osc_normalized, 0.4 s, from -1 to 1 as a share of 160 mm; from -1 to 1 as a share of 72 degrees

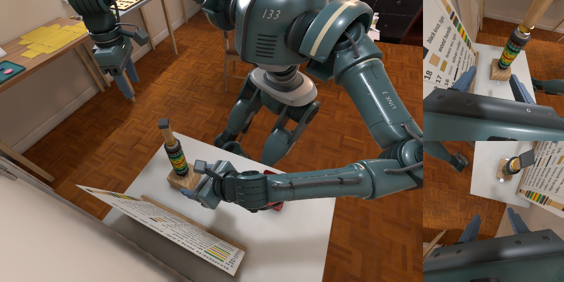R 505 -67 398, 0 0 -100, 59 80 0, 59. L 497 189 221, 27 -75 -61, -94 -34 0, 74. Base. Camera 580 454 728, -31 -53 -79, -80 59 -8

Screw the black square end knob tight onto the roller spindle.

[0.002, -0.006, 0.003, 0.000, 0.000, 0.000, -0.08, 0.000, 0.000, 0.000, 0.000, 0.000, 0.000, -0.35, 0.000, 0.000, 0.000]
